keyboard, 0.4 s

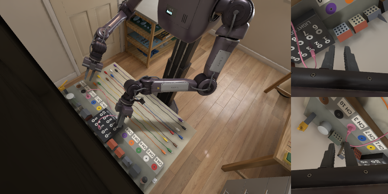R -293 695 569, -38 79 -48, 90 44 -1, 19. L -69 692 276, -28 79 -55, 35 -45 -82, 19. Base. Camera 1661, 8 84 54, 99 -10 0

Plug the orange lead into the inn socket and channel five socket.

R> d9 r3 w26 i20 q5 j18 L> d103 r2 s33 k5 e8 l25
